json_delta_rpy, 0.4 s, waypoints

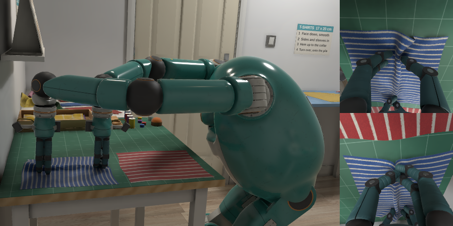R 513 214 15, 3 3 -100, -23 97 2, 0, tips 0 2 143, 12 6 143, -12 -3 145. L 666 248 18, 3 2 -100, 22 -98 -2, 22, tips 0 19 146, 12 -16 147, -12 -26 147. Base. Camera 394 1240 412, -8 -97 -22, -100 7 6

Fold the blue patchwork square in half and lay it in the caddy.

{"right": {"position": {"x": 0.3, "y": 0.0, "z": -0.3}, "thumb": {"thumb_x": 0.0, "thumb_y": 18.2, "thumb_z": -12.6}, "index": {"index_x": 0.0, "index_y": -9.7, "index_z": -4.5}, "middle": {"middle_x": 0.0, "middle_y": -15.8, "middle_z": -9.2}}, "left": {"position": {"x": 0.3, "y": -1.3, "z": -2.5}, "rotation": {"roll": -0.2, "pitch": 0.0, "yaw": -0.1}, "grip": 0.09, "thumb": {"thumb_x": 0.0, "thumb_y": -7.9, "thumb_z": 0.0}, "index": {"index_x": 0.0, "index_y": 7.8, "index_z": 0.1}, "middle": {"middle_x": 0.0, "middle_y": 0.9, "middle_z": -1.1}}, "base": {"forward": 0.0, "left": -0.1, "turn_left": 0.0}}
